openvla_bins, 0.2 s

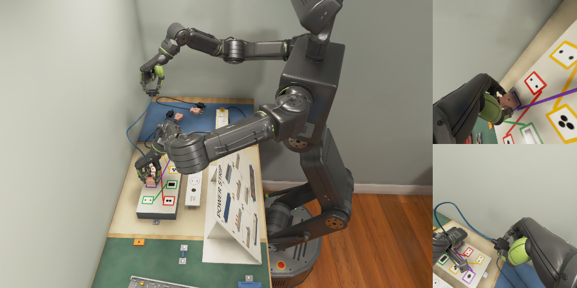R -237 -199 1126, 0 92 39, -100 4 -9, 10, tips 14 30 124, 15 65 125, 6 45 62, -10 43 56, -22 42 51. L -250 136 1144, 8 92 38, 100 -6 -7, 18, tips 14 -24 124, 15 -66 125, 6 -47 65, -10 -42 56, -22 -41 51. Base. Camera 1768, 1 -72 -70

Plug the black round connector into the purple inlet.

128 128 128 128 128 128 0 128 128 128 128 128 128 128 128 128 128 128 128 128 128 128 128 130 130 127 128 127 7 128 128 128 128 128 128 128 128 127 128 127 128 128 128 128 128 128 128
